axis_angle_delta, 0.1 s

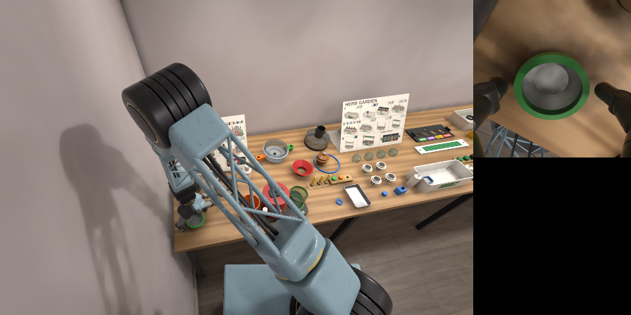R 456 392 36, 2 -1 -100, 75 -66 2, 104, tips 0 -65 176, 30 125 157, 0 62 178, -30 124 157. Base. Camera 17 203 985, 65 -1 -76, -1 -100 0

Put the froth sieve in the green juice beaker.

position: 0.0 -0.1 0.1; rotation: -0.03 0.01 -1.00 0.5; gripper: 10.0; thumb: 0.0 0.3 0.0; index: 0.0 0.0 -0.1; middle: 0.0 -0.3 0.0; ring: 0.0 0.0 0.0
base: 0.0 0.0 0.0
